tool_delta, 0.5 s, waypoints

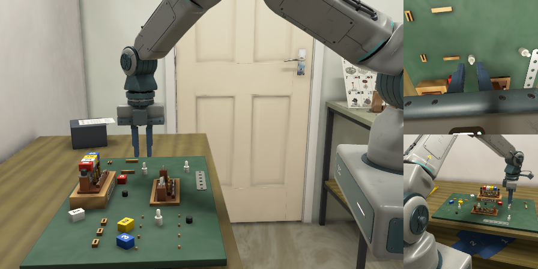R -148 281 929, 0 100 0, 100 0 6, 20. Base. Camera 354, 0 25 97, 100 0 0

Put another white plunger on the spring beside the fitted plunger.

R499501528500500500500 B500500500
